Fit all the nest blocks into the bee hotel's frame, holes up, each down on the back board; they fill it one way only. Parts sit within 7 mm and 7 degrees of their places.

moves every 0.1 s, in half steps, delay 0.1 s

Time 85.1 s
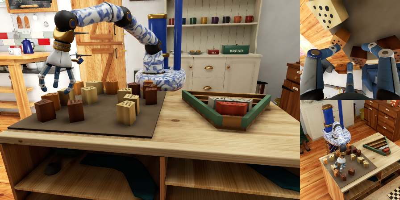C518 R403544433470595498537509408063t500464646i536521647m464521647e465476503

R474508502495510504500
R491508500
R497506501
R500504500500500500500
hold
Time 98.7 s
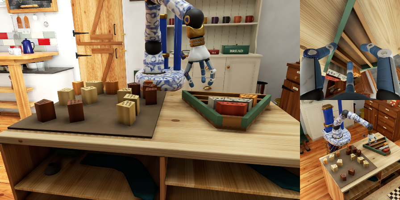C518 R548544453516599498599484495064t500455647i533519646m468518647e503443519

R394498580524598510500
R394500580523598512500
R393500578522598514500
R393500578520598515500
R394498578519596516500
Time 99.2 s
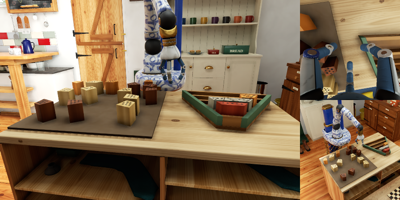C518 R519544474509599506555501417064t500455647i533519646m468518647e501433537

R403498574516590517500
R413500563514580516500
R436504546510558512500
R460506529506536510500
R480508512504518506500
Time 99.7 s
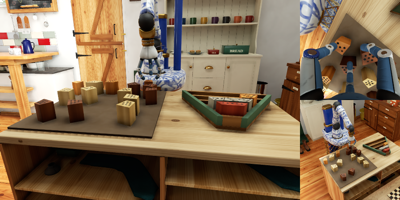C518 R497544491504599513487513402064t500455647i533519646m468518647e501430546

R494508504
hold
R500502500
hold
hold
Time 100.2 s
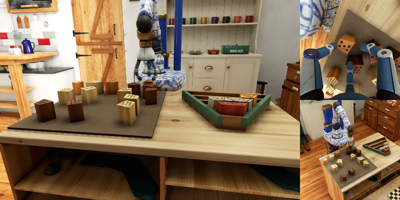C518 R496546492503599514482514403064t500455647i533519646m468518647e500430545

hold
Rt500487500i492496502m509495501
hold
Ri492495502m510495501
Ri489494499m511494499
Ri489493499m510495499
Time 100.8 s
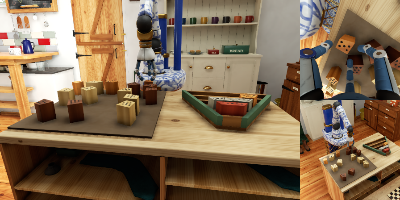C518 R496546492503599514482514403058t500443647i524514648m478513648e500430545

hold
Ri495497499m504498499
hold
hold
R501506498
R504516497
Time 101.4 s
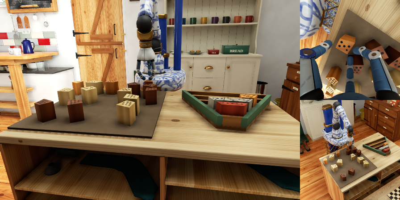C518 R496546492503599514482514403046t500443647i516509647m485509647e500430544

R503524499
R500528500
R500526500
R501520503
R502510505
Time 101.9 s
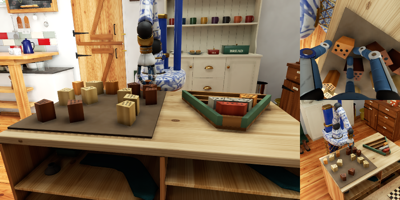C518 R496553492503599514482514403046t500443647i516509647m485509647e499432539

R501504507
hold
hold
hold
Rt500516500
hold
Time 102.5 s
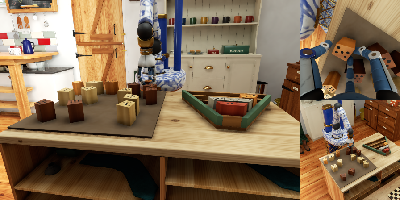C518 R496554493503599514482514403044t500445647i515509647m485509647e500432540

hold
Rt500509499i499499500m500499500
Rt500512498i499498500m500498500
Rt500515497i499496499m500496500
Rt500518496i498494498m500494499
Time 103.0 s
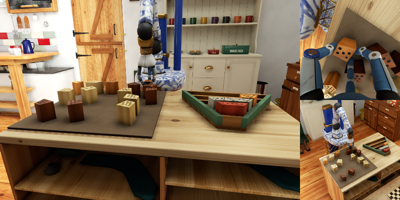C518 R496553493503599514482514403038t500457647i515511647m485511647e500432540

Rt500519496i498491498m500492499
Rt500519495i498489497m500489497
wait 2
R508480493500490500500
R523454482500476500500
R543424468502452501500
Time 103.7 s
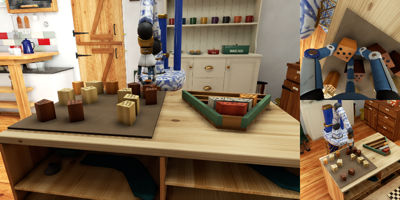C518 R498550492502599514488514402037t500458646i515511647m484511647e501431542

R560406454502430501500
R573422441502414501500
R582450432504406502500
R585478427504402502500
R587494428502400501500
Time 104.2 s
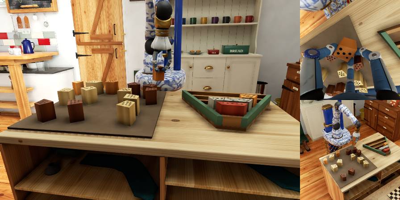C518 R515532477490599513556516419037t500458646i515511647m484511647e506433537

R588502426502400501500
R589502424502400501500
R589502422500402500500
R589502422497402501500
R592502421497400501500
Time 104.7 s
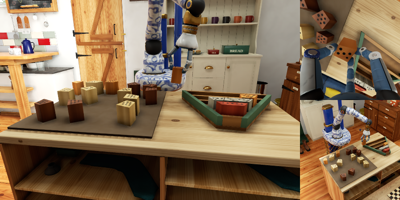C518 R539532456481598502598519497037t500458646i515511647m484511647e512443519

R597502421497400501500
R597504421497400501500
R597510421496400500500
R591526428496408500500
R584540437494418499500
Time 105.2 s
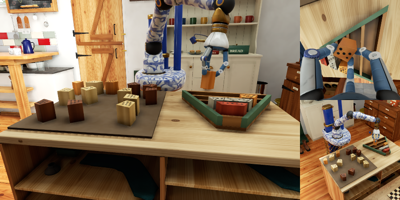C518 R567534433487598485555520581037t500458646i515511647m484511647e523460504

R565540452494438499500
R541528469496460500500
R519518485496480498500
R507512495
R501504498498498499500
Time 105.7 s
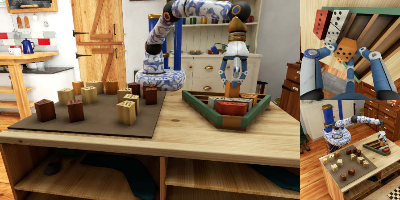C518 R577541425494598480525521594037t500458646i515511647m484511647e528470499

R500502500
hold
hold
hold
R503500499
